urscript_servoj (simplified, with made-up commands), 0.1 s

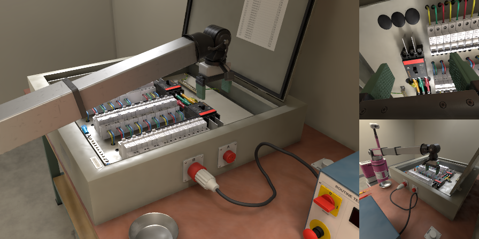R joints -2 100 319 344 0 -99 -88, 1125 47 190, 1 0 -100, -100 0 -1, 94. Camera 474 -790 694, 45 73 -51, 85 -52 0
servoj([-0.0390, 1.7427, 0.319, 0.344, 0.0013, -1.7354, -1.5278])
rq_move(0)

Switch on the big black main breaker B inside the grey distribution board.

servoj([0.0027, 1.7429, 0.304, 0.328, 0.0006, -1.7362, -1.5692])
